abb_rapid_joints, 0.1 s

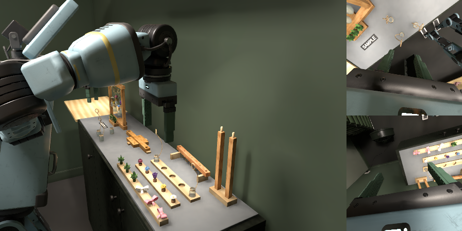R joints 24 115 5 99 118 -104 11, 310 -524 369, 0 1 -100, 1 100 1, 110. L joints 135 75 -110 122 -75 96 -3, 348 361 235, -1 -1 -100, -76 -65 2, 51. Torso joints 502. Base. Camera 46 -1072 602, 47 83 -31, 87 -49 1
T_ROB_R: MoveAbsJ [24.3,115.0,5.4,99.0,118.2,-103.7,11.2], vmax, fine, tool0;
T_ROB_R: g_MoveTo 110.0;
T_ROB_L: MoveAbsJ [134.9,74.6,-109.5,121.7,-74.7,96.5,-3.1], vmax, fine, tool0;
T_ROB_L: g_MoveTo 50.5;
Set_torso [502.3];
Set_base [0.0,0.0,0.0];

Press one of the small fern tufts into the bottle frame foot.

T_ROB_R: MoveAbsJ [24.1,115.3,5.7,99.3,118.4,-103.5,11.6], vmax, fine, tool0;
T_ROB_L: MoveAbsJ [134.9,74.9,-109.6,121.6,-74.9,96.5,-3.6], vmax, fine, tool0;
Set_base [0.0,12.0,0.0];
